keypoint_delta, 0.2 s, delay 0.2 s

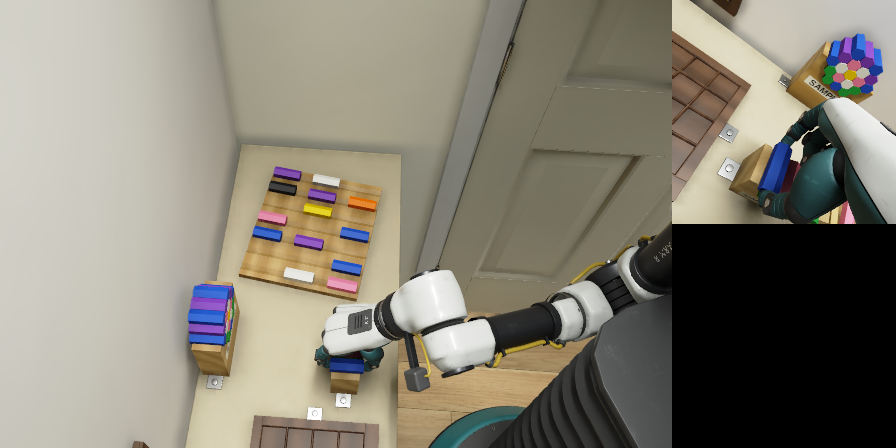R 37 949 340, -1 100 -5, -100 -1 6, 32, tips 15 14 124, 15 77 125, 6 44 65, -10 42 58, -22 41 52. Camera 1040, 2 85 53, 100 -2 0

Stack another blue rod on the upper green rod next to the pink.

R500504500505501500494501500t500495500i500505500m500500500r500500500l500500500
